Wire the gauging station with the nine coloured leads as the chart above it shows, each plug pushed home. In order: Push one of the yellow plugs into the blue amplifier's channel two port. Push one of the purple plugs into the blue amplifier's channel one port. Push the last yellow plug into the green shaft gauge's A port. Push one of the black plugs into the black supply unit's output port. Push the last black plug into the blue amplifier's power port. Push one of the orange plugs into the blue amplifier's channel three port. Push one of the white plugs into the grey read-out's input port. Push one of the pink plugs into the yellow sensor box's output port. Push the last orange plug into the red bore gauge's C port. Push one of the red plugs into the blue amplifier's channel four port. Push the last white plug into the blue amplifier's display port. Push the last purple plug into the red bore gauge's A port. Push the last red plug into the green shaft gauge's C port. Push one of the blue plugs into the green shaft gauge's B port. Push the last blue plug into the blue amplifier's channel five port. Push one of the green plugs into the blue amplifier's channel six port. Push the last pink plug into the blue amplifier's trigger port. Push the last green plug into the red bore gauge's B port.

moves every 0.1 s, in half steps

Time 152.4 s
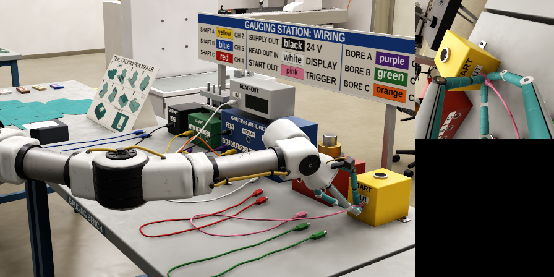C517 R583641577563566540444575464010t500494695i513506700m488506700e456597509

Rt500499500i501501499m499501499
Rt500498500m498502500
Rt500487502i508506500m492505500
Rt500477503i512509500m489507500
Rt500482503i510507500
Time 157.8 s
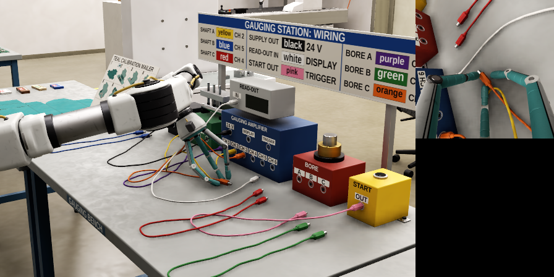C517 R506649643552582477425557533025t500481699i518510699m484509699e465578571

R499514504t500504500i497499500m504498500
Rt500504500i497501501m503499501
R500510500t500499500i497502501m503500501
Ri497502501m499503501
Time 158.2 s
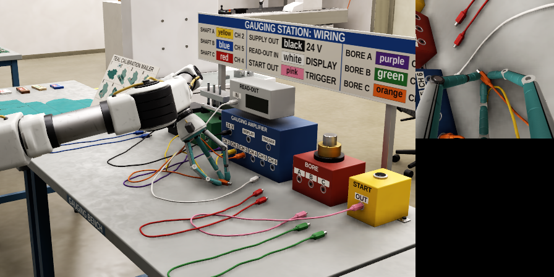C517 R506650643551582476425557535016t500483699i514504698m489504699e465578573

R500508500500500500500i496502501
Ri500504501m501503501
R500498500t500506498i495501499m508499498
R500486500t500507498i493500498m509498498
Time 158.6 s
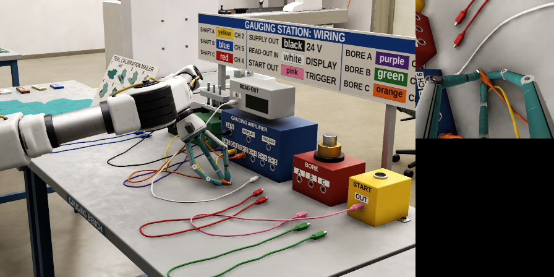C517 R506650643551582475426557535015t500484699i513504698m490503698e465579573

R500470500
R498454499t500506499i491497497m510496497
R496444501i488495496m512494495
R496446501t500503499i487495495m513494495
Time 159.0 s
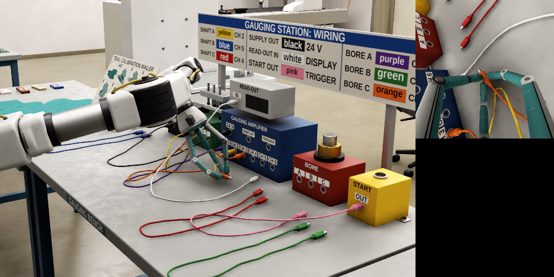C517 R506643643551582476425557535011t500488698i512504698m490503698e464576572

R497462501t500504498i485495494m515494494
Rt500506498i484495494m516494494
R497490501t500506498i483494494m518494493
hold
